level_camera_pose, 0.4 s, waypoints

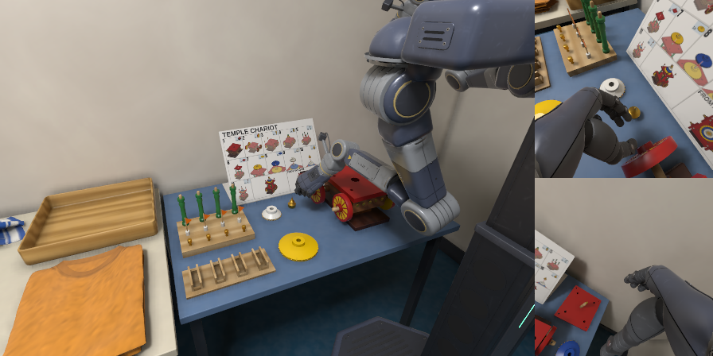R 401 149 1094, 0 100 0, -35 0 94, 96, tips 15 -12 123, 21 106 124, 4 106 125, -13 107 122, -28 104 102. L 142 562 905, 11 83 54, 94 -26 21, 27, tips 15 -26 124, 24 -67 125, 6 -68 126, -10 -41 66, -22 -39 60. Base. Camera 625, -1 49 87, 100 2 0
R600537523500600500465500594096t500500500i500500500m500500500r500500500l500500500 L535640476511583554594474521027t500500500i500500500m500500500r500500500l500500500 B500500500

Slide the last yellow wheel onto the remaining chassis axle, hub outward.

L538647481517581557593468517027m500499500
